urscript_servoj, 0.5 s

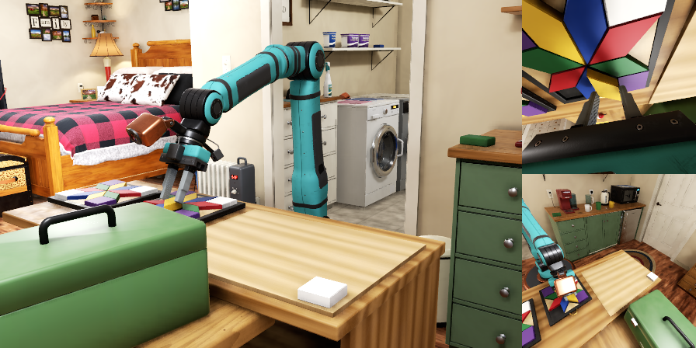R joints -18 0 105 -4 46 8, 729 203 942, 48 10 -87, -21 98 0, 37. Camera 1342 1218 1250, -64 -74 -22, -75 66 -2
servoj([-0.3103, -0.0019, 1.8297, -0.0683, 0.7972, 0.1345])
rq_move(170)

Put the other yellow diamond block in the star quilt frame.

servoj([-0.3102, 0.0009, 1.8503, -0.0676, 0.7708, 0.1360])
rq_move(193)
